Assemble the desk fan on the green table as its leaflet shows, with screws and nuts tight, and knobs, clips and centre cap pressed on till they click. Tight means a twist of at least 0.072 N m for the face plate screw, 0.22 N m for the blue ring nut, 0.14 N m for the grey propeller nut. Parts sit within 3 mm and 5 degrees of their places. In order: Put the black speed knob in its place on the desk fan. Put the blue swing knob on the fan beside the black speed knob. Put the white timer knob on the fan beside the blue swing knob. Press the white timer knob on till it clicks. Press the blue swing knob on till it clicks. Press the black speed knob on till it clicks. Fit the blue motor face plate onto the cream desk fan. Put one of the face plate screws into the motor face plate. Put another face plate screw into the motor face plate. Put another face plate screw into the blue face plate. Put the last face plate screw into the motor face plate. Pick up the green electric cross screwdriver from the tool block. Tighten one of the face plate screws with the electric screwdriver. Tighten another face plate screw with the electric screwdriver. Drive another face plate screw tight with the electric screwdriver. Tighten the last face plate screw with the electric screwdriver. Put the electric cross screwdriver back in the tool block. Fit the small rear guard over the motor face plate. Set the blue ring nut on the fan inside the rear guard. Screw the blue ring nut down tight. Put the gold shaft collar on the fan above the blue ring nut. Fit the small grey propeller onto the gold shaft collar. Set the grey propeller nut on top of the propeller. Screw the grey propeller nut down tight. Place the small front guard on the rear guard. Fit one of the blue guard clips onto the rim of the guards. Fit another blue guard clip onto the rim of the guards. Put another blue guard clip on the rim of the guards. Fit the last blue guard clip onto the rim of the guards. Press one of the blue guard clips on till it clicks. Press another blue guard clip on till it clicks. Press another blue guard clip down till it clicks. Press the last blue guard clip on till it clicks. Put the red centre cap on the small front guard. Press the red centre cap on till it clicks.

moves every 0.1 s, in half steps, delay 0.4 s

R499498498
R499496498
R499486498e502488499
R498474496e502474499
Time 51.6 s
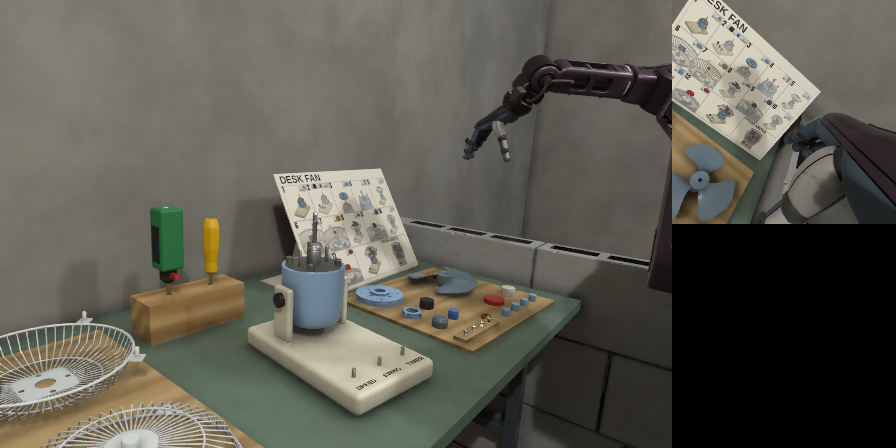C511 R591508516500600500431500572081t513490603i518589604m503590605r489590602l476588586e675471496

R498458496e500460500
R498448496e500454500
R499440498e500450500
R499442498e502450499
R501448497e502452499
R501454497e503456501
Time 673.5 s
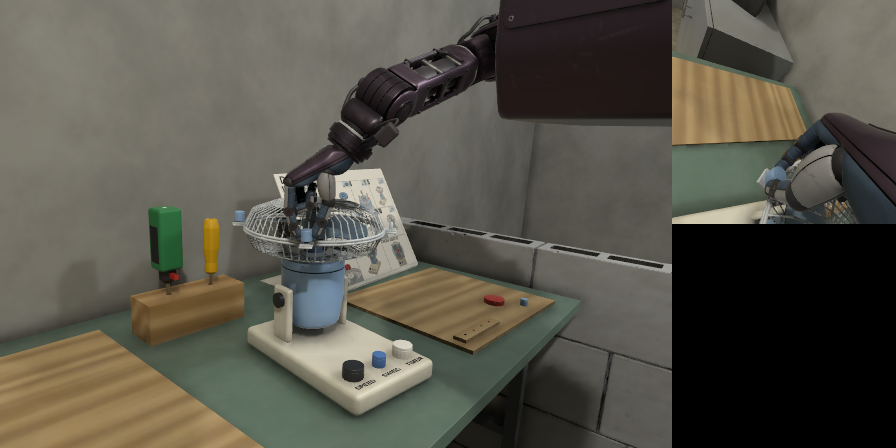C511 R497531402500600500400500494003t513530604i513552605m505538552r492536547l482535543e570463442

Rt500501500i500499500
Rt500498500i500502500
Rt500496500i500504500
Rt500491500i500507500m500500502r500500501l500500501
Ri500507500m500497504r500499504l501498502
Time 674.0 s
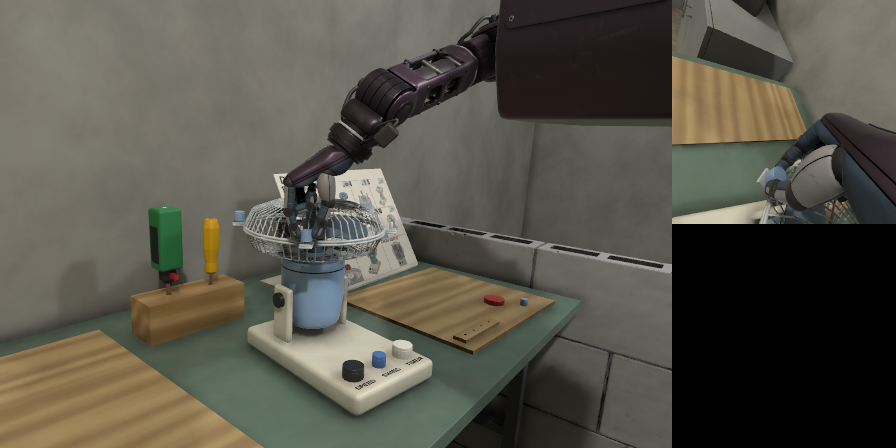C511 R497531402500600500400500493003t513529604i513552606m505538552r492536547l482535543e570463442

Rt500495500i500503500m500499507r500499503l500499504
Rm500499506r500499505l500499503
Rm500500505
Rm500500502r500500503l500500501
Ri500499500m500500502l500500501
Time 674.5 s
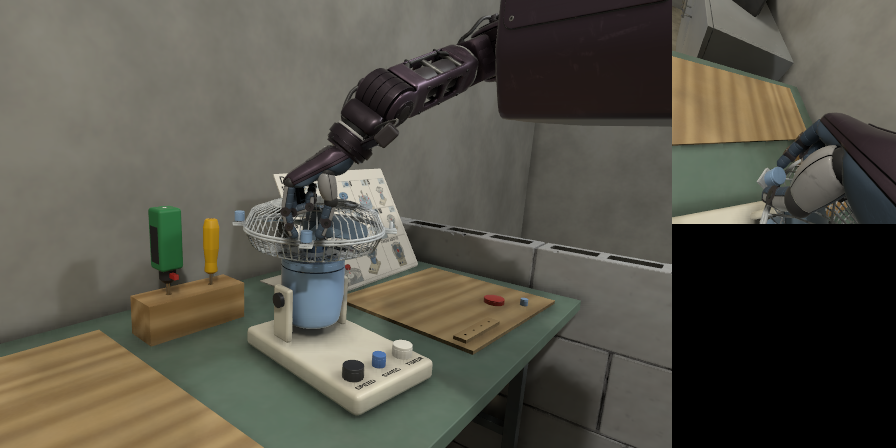C511 R497531402500600500400500493015t513521605i513560606m505536555r492535549l482534544e570463442

Rr500500502l500500501
Rl500500501
Rm500501501l500500501
R501492497r500499501l501500502
R501482497
R499476498
R498474496
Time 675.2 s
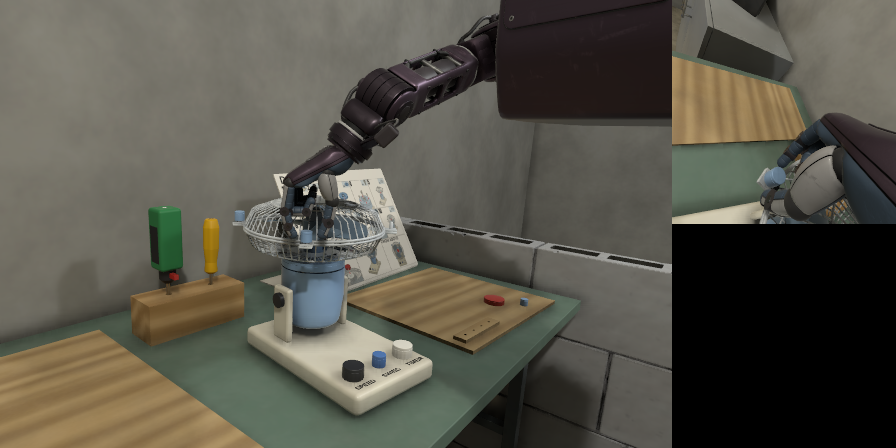C511 R497531402500600500400500494015t513520605i513559606m506536562r492534555l482533548e570463442

R498480496
hold
hold
hold
hold
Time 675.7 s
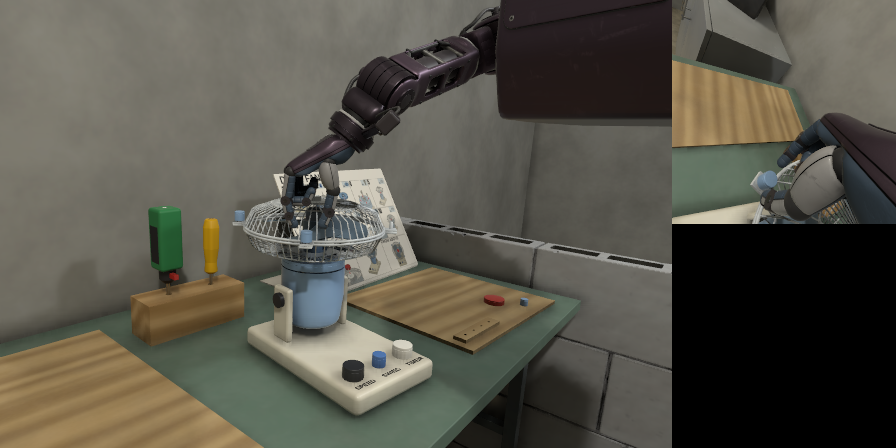C511 R497527402500600500400500494015t513520605i513559606m506537562r492534556l482533550e570460443

Re507514501
Re516536502
R499500498e522556500
Re521558498
hold
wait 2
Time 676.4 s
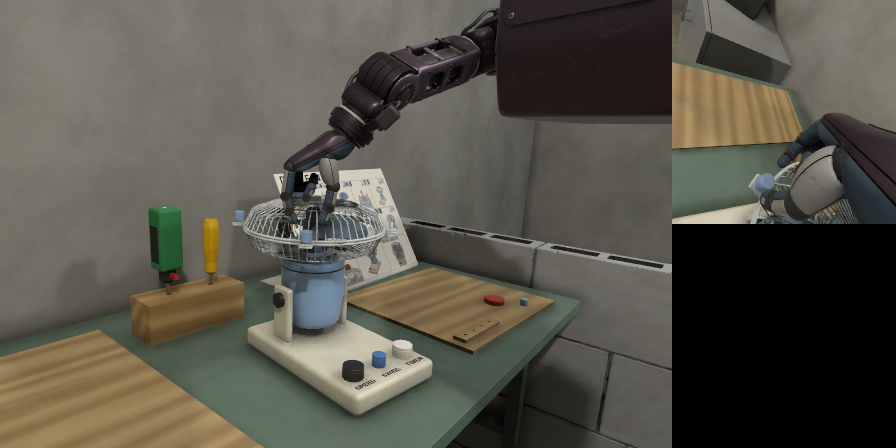C511 R497526402500600500400500493015t513520605i513559606m506537562r492534556l482533550e572465443

R512488512500504500500t500499500i500501500
R531476532500508500500
R552462556501516502500
R567454571500520500500
R576448583500522500500
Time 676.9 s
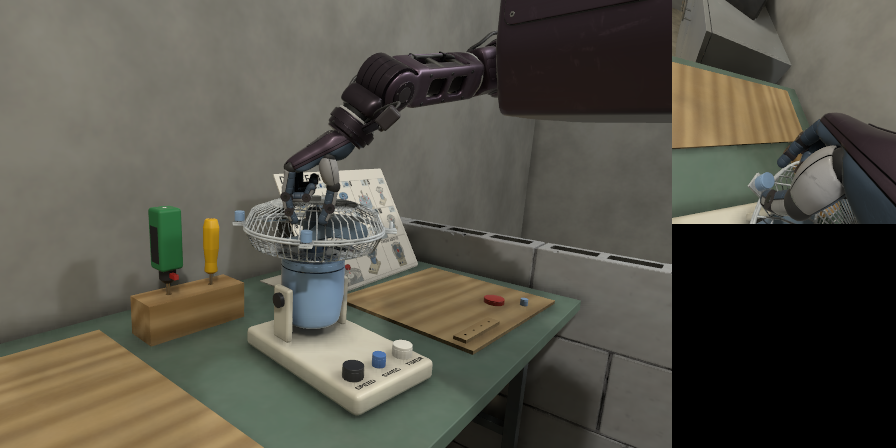C511 R497526402500600500400500494015t513520605i513559606m506537562r492534556l482533550e575469443

R577446585502522499500
R576448583502522499500
R576446583501524497500
R577448585499524498500
R578446586499524498500
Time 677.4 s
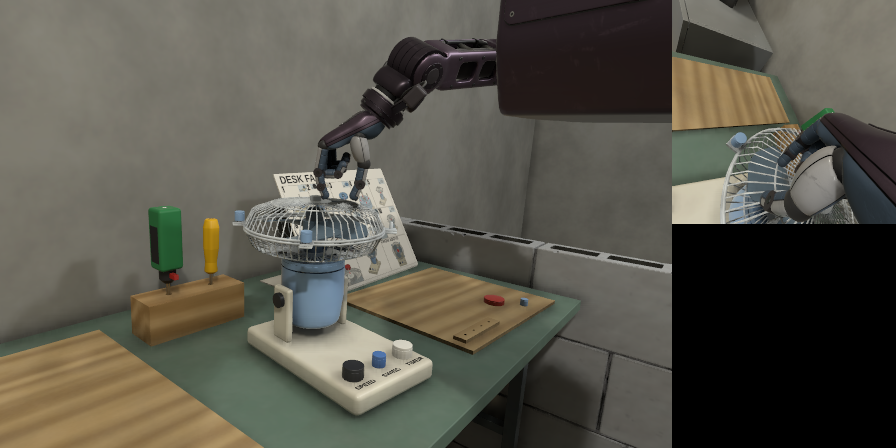C511 R511517417500600500400500508017t512519605i513560606m506537562r492534556l482533550e597461445

R578448586500522500500e594472465
R579450584500522500500
R584462584502524499500
R588478584501526497500
R593508580501526497500
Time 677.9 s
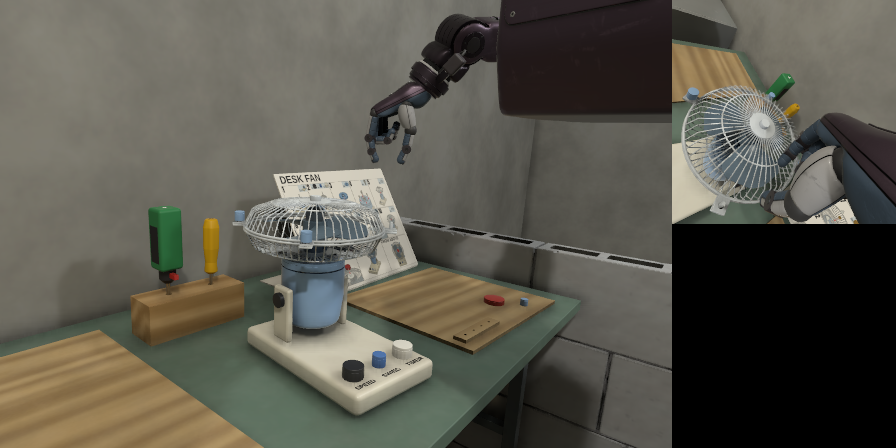C511 R530504438500600500404500526017t512519605i513560606m506537562r492534556l482533550e621454439

R592532574500526500500
R589560562500524500500
R583576552500520500500
R579590543501520497500
R575592538502518499500
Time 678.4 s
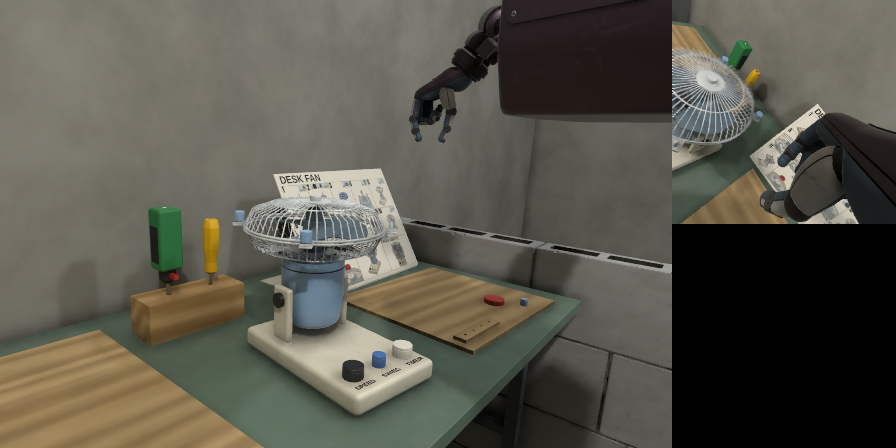C511 R551500458500600500411500545017t512519605i513560606m506537562r492534556l482533550e638454430

R574596536502518499500
R575596538502518499500
R575596538500520500500
R575596538500520500500
R575596538502518499500
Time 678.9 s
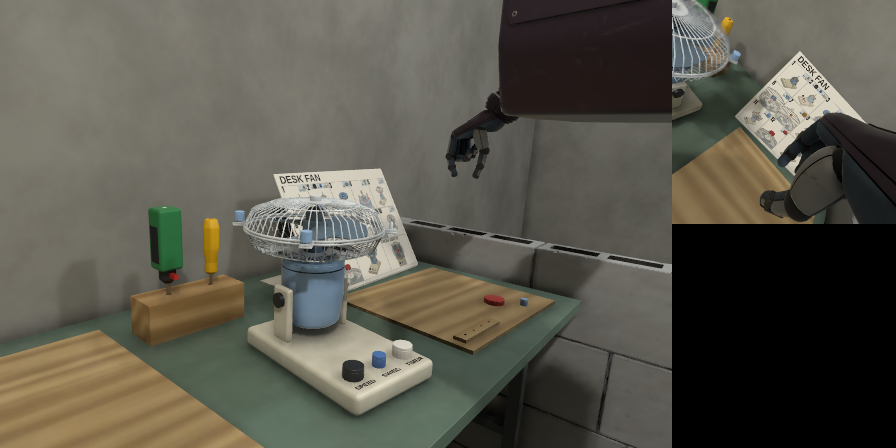C511 R570519469500600500419500559017t512519605i513560606m506537562r492534556l482533550e645459423

R575594538502518499500
R574594536502518499500e476520521
R574594536500518500500
R568586536502518499500
R565582535501516497500
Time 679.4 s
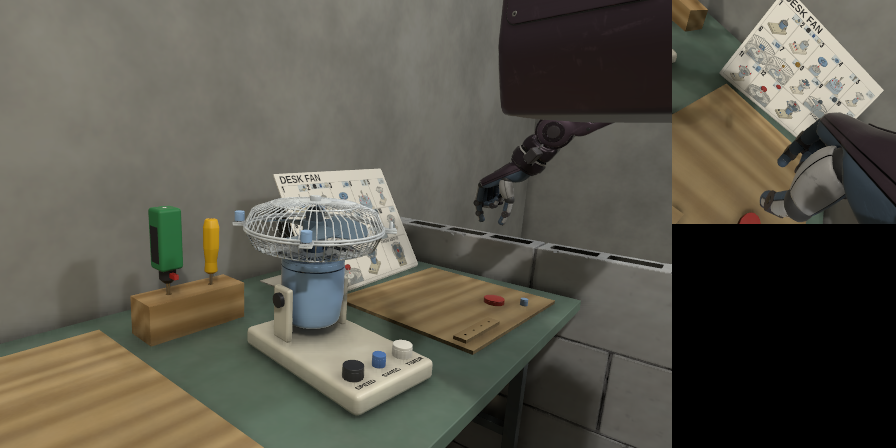C511 R588542479500600500429500571017t512519605i513560606m506537562r492534556l482533550e644463423

R556574530502514499500
R552568526500512500500
R538558517502510499500
R521548508502506499500
R505532502
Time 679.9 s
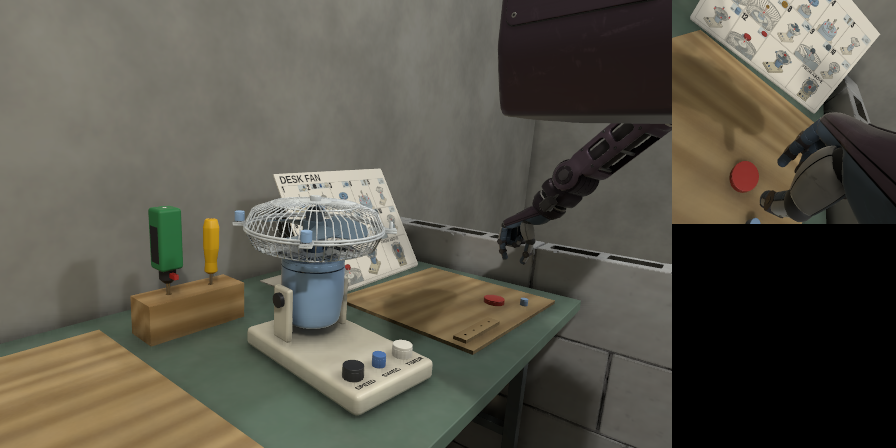C511 R605563487500600500440500580017t512519605i513560606m506537562r492534556l482533550e639475426

R499516498
hold
hold
hold
hold
